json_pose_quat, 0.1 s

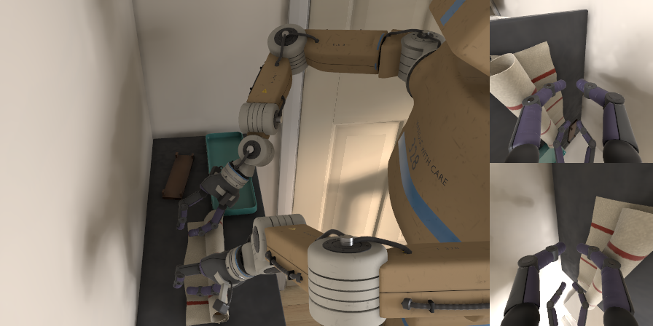R 542 -143 51, 68 27 -69, -71 -1 -70, 17, tips 0 -17 146, 0 16 147. L 542 17 50, 68 -25 -69, 71 1 70, 16, tips 0 16 146, 0 -16 147. Base. Camera 466 608 828, -6 -78 -62, -100 7 0
{"right": {"position": [0.542, -0.143, 0.051], "rotation": [0.353, -0.687, 0.610, -0.179], "gripper": 0.017, "thumb": [0.000, -0.017, 0.146], "index": [0.000, 0.016, 0.147]}, "left": {"position": [0.542, 0.017, 0.050], "rotation": [0.351, 0.681, 0.617, 0.182], "gripper": 0.016, "thumb": [0.000, 0.016, 0.146], "index": [0.000, -0.016, 0.147]}, "base": [0.000, 0.000, 0.000]}

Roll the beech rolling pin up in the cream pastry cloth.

{"right": {"position": [0.541, -0.144, 0.064], "rotation": [0.354, -0.687, 0.608, -0.181], "gripper": 0.021, "thumb": [0.000, -0.018, 0.147], "index": [0.000, 0.021, 0.148]}, "left": {"position": [0.546, 0.017, 0.047], "rotation": [0.354, 0.681, 0.614, 0.184], "gripper": 0.022, "thumb": [0.000, 0.017, 0.146], "index": [0.000, -0.022, 0.148]}}
